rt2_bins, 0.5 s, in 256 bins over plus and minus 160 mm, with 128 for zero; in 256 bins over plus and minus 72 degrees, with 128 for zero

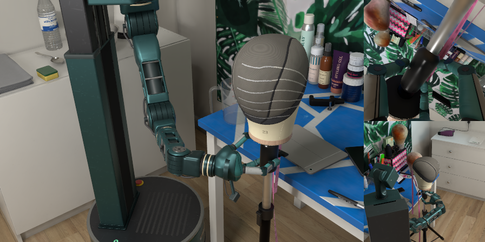R 510 -410 135, 85 52 -3, -53 85 -1, 62, tips 0 -44 152, 32 18 151, -32 18 151. Camera 480 -1400 833, -17 84 -51, 98 16 -6

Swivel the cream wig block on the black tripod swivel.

0 122 125 128 128 128 127 148 128 127 128 128 128 128 128 128 129
